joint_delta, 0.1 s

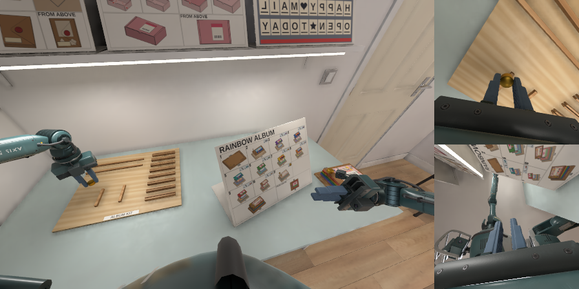R joints 79 75 -115 91 3 81 -36, 359 -261 196, -11 99 2, 1 2 -100, 16. L joints 99 72 -123 75 -80 68 44, 437 536 76, -2 -1 -100, 69 -72 -1, 24. Torso joints 437. Base. Head 4 39. Camera 115 6 556, 78 5 -63, 7 -100 0

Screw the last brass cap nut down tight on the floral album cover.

L551536510637446543651492 B500500500 E500499
